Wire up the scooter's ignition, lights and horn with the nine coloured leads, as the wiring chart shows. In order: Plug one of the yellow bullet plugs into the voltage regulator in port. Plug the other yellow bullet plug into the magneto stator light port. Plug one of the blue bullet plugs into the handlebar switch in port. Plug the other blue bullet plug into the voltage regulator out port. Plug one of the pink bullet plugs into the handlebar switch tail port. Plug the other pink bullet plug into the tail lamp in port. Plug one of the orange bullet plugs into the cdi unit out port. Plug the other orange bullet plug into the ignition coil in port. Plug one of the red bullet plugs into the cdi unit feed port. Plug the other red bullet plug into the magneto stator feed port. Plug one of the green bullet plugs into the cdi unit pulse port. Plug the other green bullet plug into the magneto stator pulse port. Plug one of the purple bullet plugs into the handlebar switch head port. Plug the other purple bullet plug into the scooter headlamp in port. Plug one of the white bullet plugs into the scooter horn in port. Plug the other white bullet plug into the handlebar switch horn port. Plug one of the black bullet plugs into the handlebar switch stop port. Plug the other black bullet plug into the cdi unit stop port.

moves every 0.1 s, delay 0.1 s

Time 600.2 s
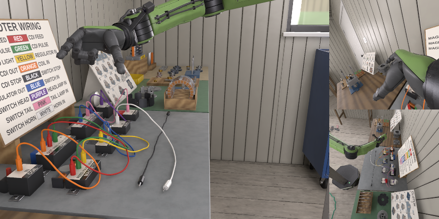C517 R464522400509552415408472473071t515488623i515605624m506543574r490540566e532487497

hold
hold
hold
hold
hold
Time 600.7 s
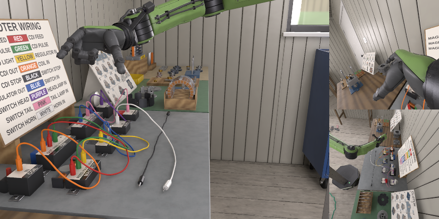C517 R464522400509552415408472473071t515488623i515605624m506543574r490540566e532487497

hold
hold
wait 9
R500503500e500503500
R500509500e500509500
R500516500e500516500
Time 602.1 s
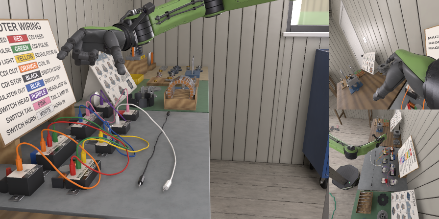C517 R464523400509552415408472473071t515488623i515605624m506543574r490540566e532487497

R500522500e501522500
R500527499e501527500
R500526499e501526500
R500524499e500524500
R499523499e500523500
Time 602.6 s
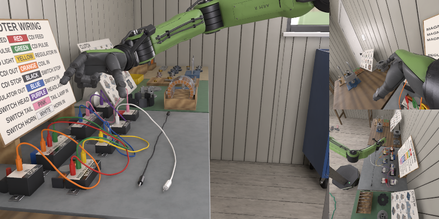C517 R464535400508551415408472474071t515488623i515605624m506543574r490540566e533499497

R499524499e500523500
R499523499e500523500
R499522499e500522500
R499523499e500522500
R500523499e500522500
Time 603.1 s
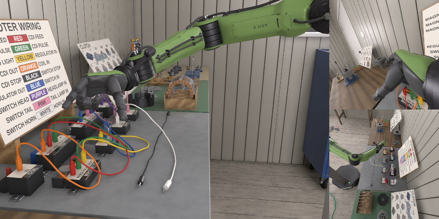C517 R464548400508551415408472474071t515488623i515605624m506543574r490540566e533512497

R500520499e499520500
R499514499e498514499
hold
hold
hold
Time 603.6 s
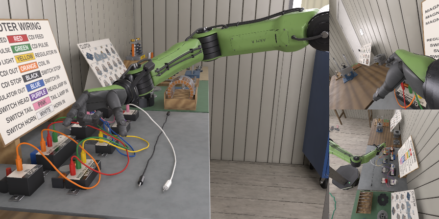C517 R464555400509552415408472473071t515488623i515605624m506543574r490540566e532521497

R501501500
hold
hold
hold
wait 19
R504502495502502502500t500512502i500488502
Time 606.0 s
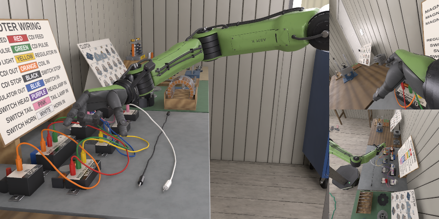C517 R464555400509552415408472473071t515488623i515605624m506543574r490540566e532521497

R508504489504504503500t501516500i500482498
R513505486506506504500t500516496i500485496
R515505486507507505500t500512490i500488486
R517505488508508505500t501512484i501489485
R518506490508508505500t501510487i501490489
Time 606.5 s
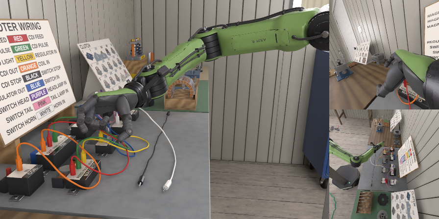C517 R469558394497559420408468479037t515510617i515581615m506543574r490540566e532520497

R520507493507509504500t501512492i501490496
R521508497506510503500t501510498i502490500
R522510500505510501500t501510500i501495500
R524512503504511500500t500503500i500500499
R525515506504512498500t499499499i500496498m500500499r500500499
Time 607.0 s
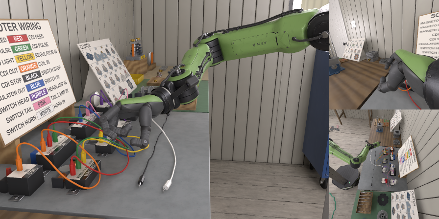C517 R479563393480568429407465492014t517527607i518568608m506543574r490540566e534525498

R525516508503513496500t500497500i500497500m500500501r500499500
R525518511502514494500t501502500m500500501
R525520512502515492500t500503499i500498499m500500501r500500501
R523521513503514491500t501511496i502490496m500500497r500501498
R521520512503513491500t500501500i500498500m500500499r500501500
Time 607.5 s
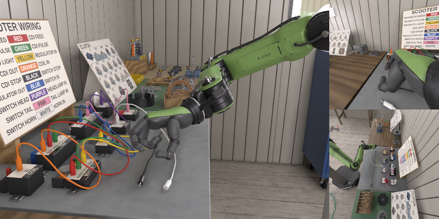C517 R492572398471574439405474515011t517528606i518564607m506543574r490540566e542543497

R518518511503512492500i499503502m500500501
R515515509502510492500
R512512507502508493500
R510510505502506495500
R506506503501503497500
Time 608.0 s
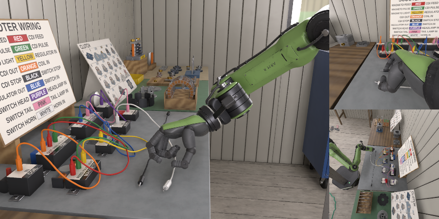C517 R500581404470580448406486532011t517528606i517565608m506543574r490541566e550558494

hold
hold
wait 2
R499509497501500498500
R498518494501500496500
R498522494500499496500
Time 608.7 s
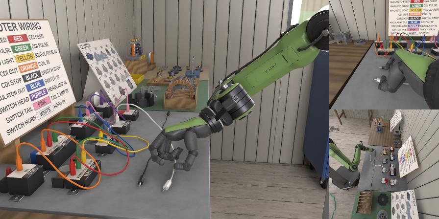C517 R501583404472581449407489534011t517528606i517565608m506543574r490541566e552561492

R499521496500498497500
R500516499500499498500
R500511500500499498500
R500506500
hold
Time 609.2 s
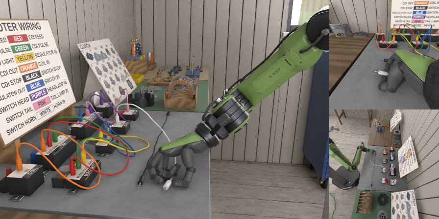C517 R501592402477583449405494532010t518529605i517565608m506543574r490541566e557567489

Rt499503502i500495500
Ri501495500
Ri501495500
Rt499502501i501495500
Ri500495500
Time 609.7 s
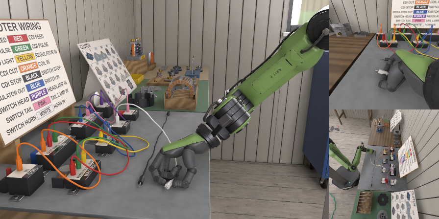C517 R502593402478583449405494532004t519533605i518560608m506543574r490541566e557567489

Ri500497500
Rt499502500i501496498m500500499r500500499
Rt499506498i501493496m500500497r500500497
Rt500509496i502490494
Rm500500497r500500497
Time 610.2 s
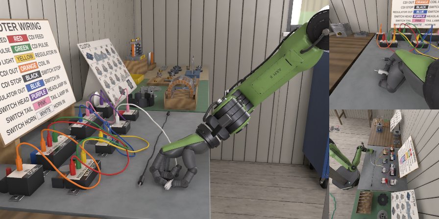C517 R501593402478583449405494532001t519534605i519557608m506543573r490541565e557567489

R498500501m500500497r500500497
R498496501500501501500m500500497
R498490501t499509497m500500497r500500497
R499484500500501502500t500507497i501492496m500500497
R500478500500501503500t500504498i500495498m500500497r500501497
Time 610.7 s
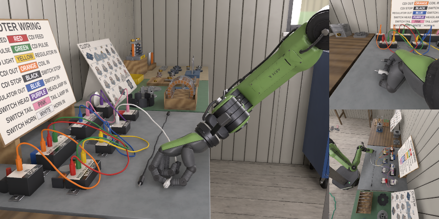C517 R501591402476583449406493532000t518535606i519556607m506543568r490541560e556566489

R500473500501502504500t500503499m500500497
R500477500501502503500m500501498r500501498
R500488500i501495498r500501499
Rm500501499
hold
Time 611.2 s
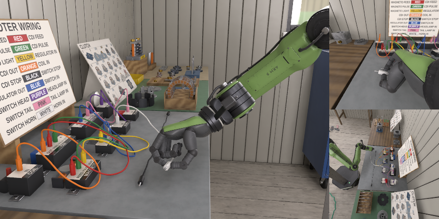C517 R501581402471582451407488535001t518534606i519556608m506544564r490542557e552564488

hold
hold
hold
R500501500
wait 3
R496495505504500502500
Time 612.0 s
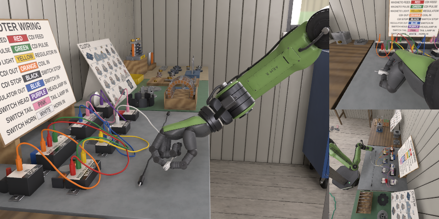C517 R500581402471582451407488535001t518534606i519556608m506545563r490543557e552564488

R491489510509500504500
R487484515513500506500
R485481518515501506500
R484479520517501506500
R483479521517501506500
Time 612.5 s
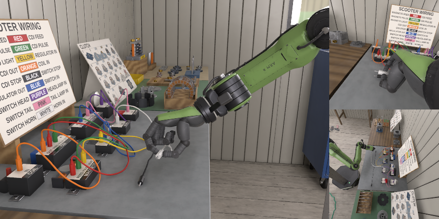C517 R495575409464587465409475532001t518534606i519556608m506545563r490543557e547558489

R483479522517502506500
R483479523518502505500
R482479523518503505500
R482480524518503504500
R482482524518503503500t500504498
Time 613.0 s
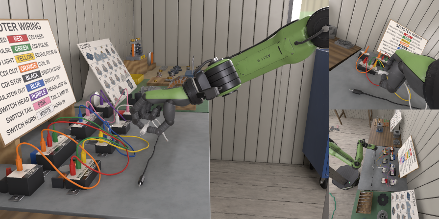C517 R486564421455589495413457524001t518534606i519556608m506545563r490543557e539547490

R481482524518504502500
R480483525518504501500
R480485525518504500500i501495497
R481487525518504499500t500506497i501494496
R481488525517503499500t500504498i501495497r500500499
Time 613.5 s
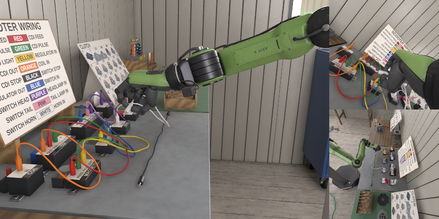C517 R475555435453584528416448513001t517534606i519556608m506545563r490543557e535537491

R482489523516503498500
R485491520513503497500
R488493516511502498500
R490494513509502498500r500500501
R495496508505501499500
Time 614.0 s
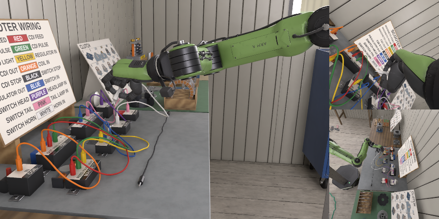C517 R466550448458575551414449504001t517534606i519556608m506545563r490543556e533531492

hold
hold
R500500500
hold
hold
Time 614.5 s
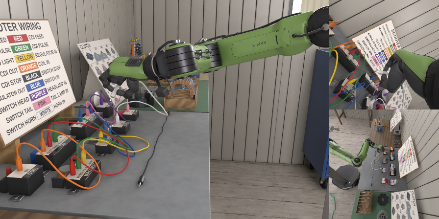C517 R465549450459573555414450502001t517534606i519556608m506545563r490543557e532530492

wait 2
B497500496
B490500487
B485500480
B487500483
hold
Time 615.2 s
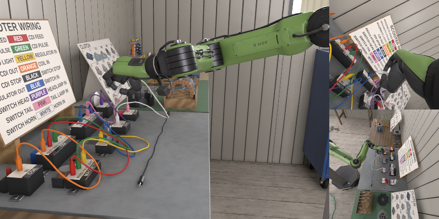C517 R467549458461573556414450505001t517534606i519556608m506545563r490543557e536530499

hold
hold
B500500500
hold
hold
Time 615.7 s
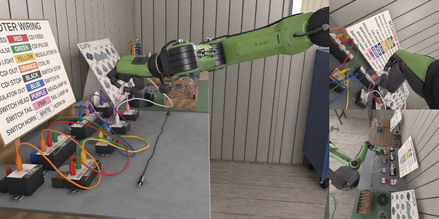C517 R468549462462573557414450506001t517534606i519556608m506545563r490543557e538530502

hold
hold
hold
hold
hold
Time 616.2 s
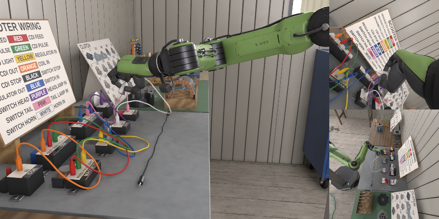C517 R468549462462573557414450506001t517534606i519556608m506545563r490543557e538530502

hold
hold
hold
hold
hold
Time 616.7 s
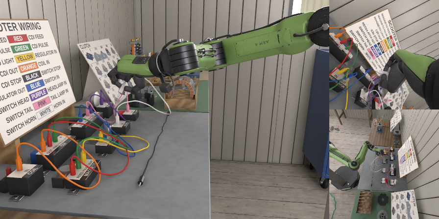C517 R468549462462573557414450506001t517534606i519556608m506545563r490543557e538530502

R495500506504500498500
R489500513508501495500
R483499519511501493500
R480499523513501492500
R478499526514500491500
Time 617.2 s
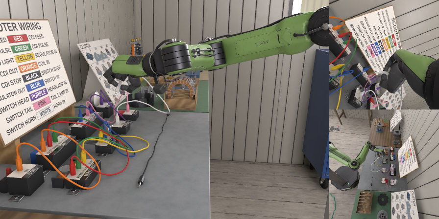C517 R464548468467569565411455503001t517534606i519556608m506545563r490543557e537529501

R477500527514499490500t501505497
R475501527514498489500t501506497i501494497r500500499
R473503528513497488500t501507496i501493496
R471506528512495488500t500508496i501492496m500500499
R469510526510494488500t501509496
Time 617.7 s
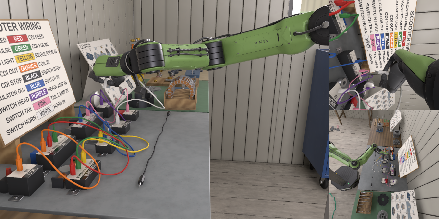C517 R451548483478555580404474491001t517534606i519556608m506545563r490543556e537529500

R466517522506491488500i502491495
R465524516503489489500
R469528509502488491500
R476530503501489493500
R486530499500491496500
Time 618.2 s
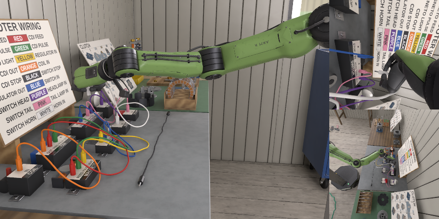C517 R434558494476551583403496474001t517534606i519556608m506545563r490543556e535536493

R495527498499494499500
R499522499499496500500i501492496r500501500
R500516499499497500500t501505498i501494498
R500509499t501504498i500495498
Rm500500501
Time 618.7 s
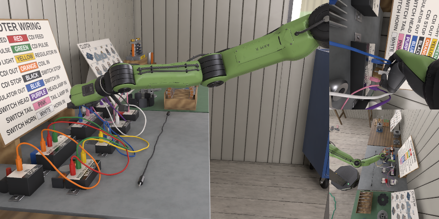C517 R430571493470553580407500464001t517534606i519556608m506545563r490543556e536540490

Rr500499501
Rt500505498
R500500500
hold
R500501500500497502500
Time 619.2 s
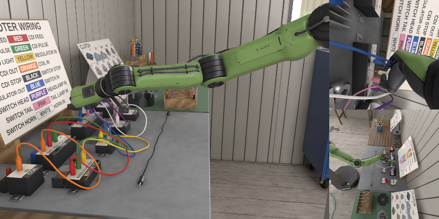C517 R430572493469553579407500464001t517534607i518556608m506545563r490543557e536540490

R501503499501494505500
R502504500501493504500
R501505500500495502500
R500504499
hold
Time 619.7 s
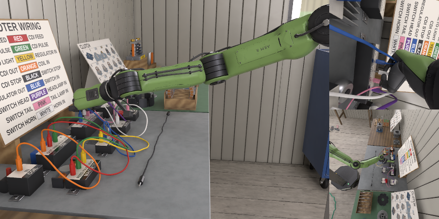C517 R430574493460550577410496457001t517534607i518556608m506545563r490543557e538540495

hold
hold
Ri501494497
Rt501506497
R501502501r500501499
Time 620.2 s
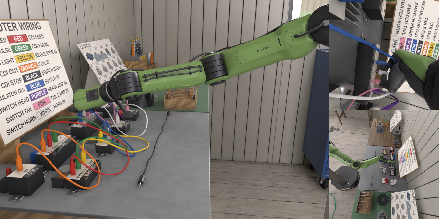C517 R430574493460550577410495456001t517534607i518556608m506545563r490543557e538540495

R501504501500499500500m500500499
R500506501500498500500t501507497i501493496
R500507501500498500500t501508497i501492496
R501505501t502509496i502491495
R500501501t502510495i502490494
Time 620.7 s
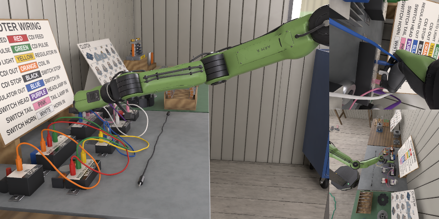C517 R430576493458550576411495454001t517534606i519556608m506545563r490544556e538540496

R500500501t502511495i502489494
Rt502512494i502488493
hold
hold
hold
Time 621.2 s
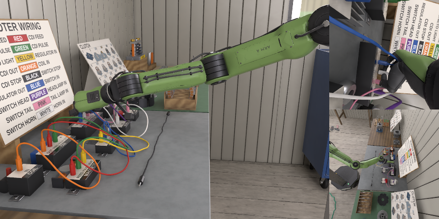C517 R430575493458550576411495454001t517535606i522556609m506545562r490544556e538540496

hold
hold
R501501501501501499500
hold
hold
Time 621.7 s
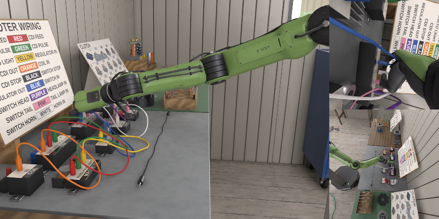C517 R430575493459550576411495455001t517535606i523556609m506545562r490544556e538540496

hold
hold
hold
hold
hold
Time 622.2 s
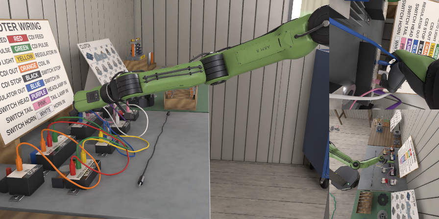C517 R430575493459550576411495455000t517535606i523556609m506545562r490544556e538540496

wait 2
Rt501507496i497493494m500500504r500498503
Rt501500500i496501498m500499506r500497506
R501501500t500496502i496507499m500498509r500499506
Rt500496500i498507500m500499508r500498507
Rt500496500i498506500r500499505
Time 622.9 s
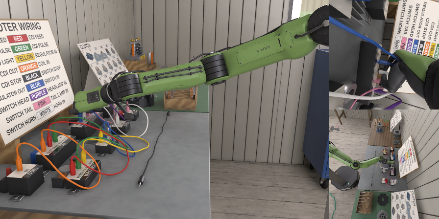C517 R430576493459550576411496455002t517534607i519559607m506543569r490541561e538540496

Rt500499499i499502500m500501502
hold
Ri500499500
hold
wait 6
R499498502501501499500
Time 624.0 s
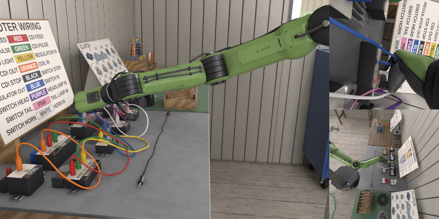C517 R430576493459550576411496455008t517531606i518564608m506543574r490540566e538540496

R498498502501502498500t500504500i500496500
hold
Rt500504500i500495500
Rt500498500i500495500
Ri501495500
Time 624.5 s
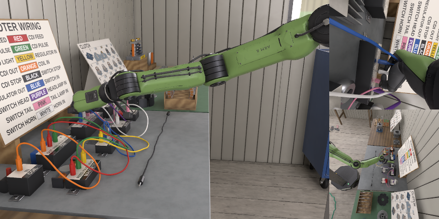C517 R430575494462550577410498457003t517533607i518559608m507543574r490540566e538540494

Rt501502499i501497499
Rt502511495i502491494m500500498r500501498
Rt502518491i503485490m500500497r500500497
Rt502520489i503483489m500500497r500500497
Rm500500497r500500497
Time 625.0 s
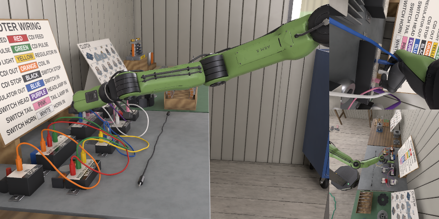C517 R430575494462550577410498457000t518535605i519555607m507544572r490540564e538540494

R501500499m500500497r500500497
R502502500501499500500i503483489m500500497r500500497
R502505501m500500497r500500497
R502507501500499500500
R502510502500498500500m500500497r500501497
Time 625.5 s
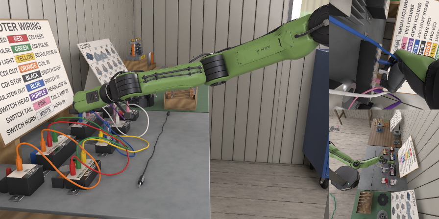C517 R430576494460550577411498455000t517536605i519556607m507544567r490541559e538540495

R501512502500498499500
R501514503500498499500
R502515503500498499500m500501498r500501499
R502515503
R502512503501499499500
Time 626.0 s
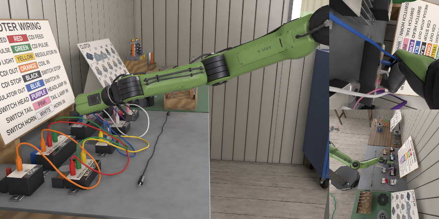C517 R430578494457550575412497452000t515536605i519556607m507544563r490542556e539541496

hold
R501511503
hold
hold
R501504502501502498500
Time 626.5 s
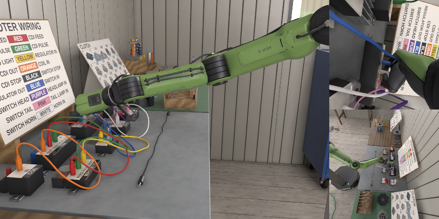C517 R430578494456550575413497451000t515536605i519557607m507545563r490542556e539541496

R500498501501504498500
R500497501500504499500
Rr500501500
R501498501t503513493i502488492m500500502r500500502
R501498501501500500500t502503500i500498498m500499507r500498506
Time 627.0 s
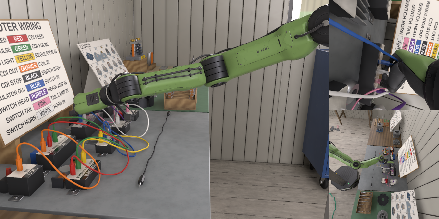C517 R430577494460550577411498455000t516536605i519556607m507545563r490543556e538541495

Rt501496501i499506500m500499507r500499507
Rt500495501i498507500m500500506r500499506
Rt500495500i498507500m500500505r500499505
Ri499503500
Rt500499500i500500501
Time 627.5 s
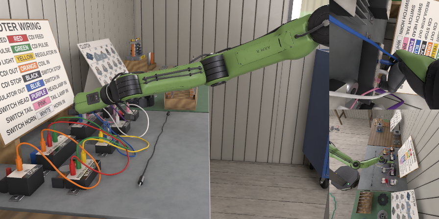C517 R430577494460550577411498455009t517530606i518564608m507544573r490540565e538541495

R501499499t500498500i500501500
R503493495500501500500m499500501
R504485491501502501500t500499500
R503472492502503502500
R503461495503505503500
R505454493502506504500
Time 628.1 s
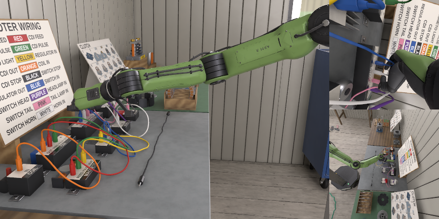C517 R432570491461548579410497457011t517528606i518566608m506543574r490540566e538539496

R509455489499507505500
R520469478494507507500
R531485468489506509500
R536495465487505510500
R537497465485504510500
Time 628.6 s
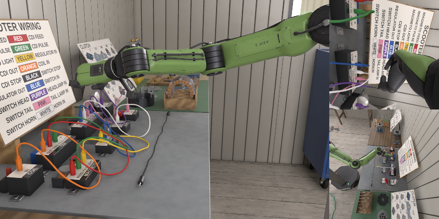C517 R440552482465550579406484469011t517529606i518566608m506543574r490540566e537532498

R535499466484503510500
R534500468484502509500
R532500470483501509500
R531500471482500508500
R529500472483499507500
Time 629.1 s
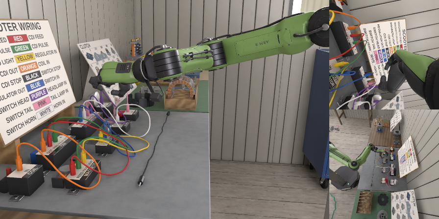C517 R458552464458564564410460481011t517529606i518566608m506543574r490540566e538529502

R528500474483499506500
R524500478484499505500
R521499481486499504500
R517500485489499503500
R513500488491499502500
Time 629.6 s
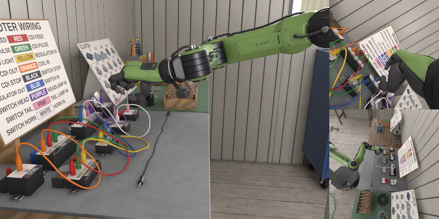C517 R472552450449575542416446493011t517529606i518566608m506543574r490540566e539529504

R507500493495499501500
R503500497
hold
hold
B503500498
